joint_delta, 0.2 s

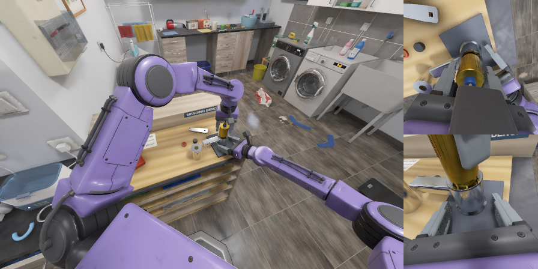R joints 77 21 76 80 -30 -9 112, 581 117 41, 33 86 -39, 93 -35 0, 78. L joints 131 2 21 74 0 -71 56, 589 138 131, 0 0 -100, 25 -97 0, 54. Torso joints 755. Base. Head 26 48. Camera 116 33 610, 60 29 -74, 44 -90 0

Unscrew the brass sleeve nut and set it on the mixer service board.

R502486482480501493506500 L463558580485405460180500 B500500500
